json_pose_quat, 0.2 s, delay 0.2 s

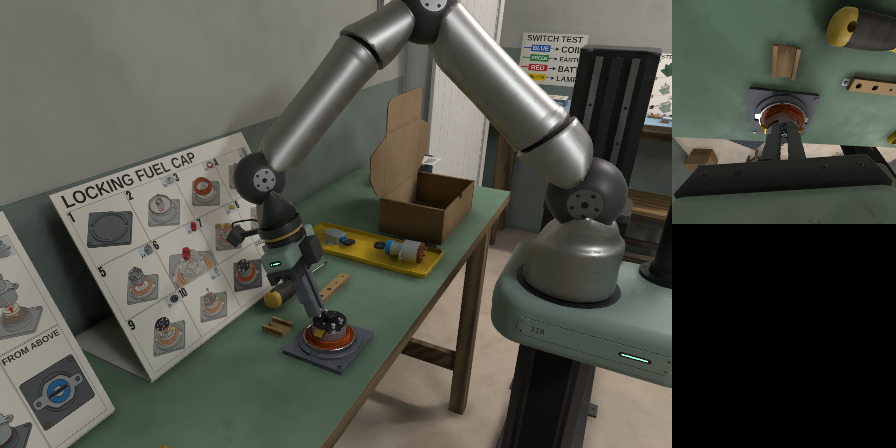R 304 -342 865, -8 36 -93, -98 -22 0, 9. Base. Camera 915 37 1327, -80 -44 -40, -49 87 1
{"arm": {"position": [0.304, -0.342, 0.865], "rotation": [0.118, -0.767, 0.613, 0.149], "gripper": 0.009}, "base": [0.000, 0.000, 0.000]}

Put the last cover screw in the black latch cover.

{"arm": {"position": [0.302, -0.346, 0.865], "gripper": 0.008}}
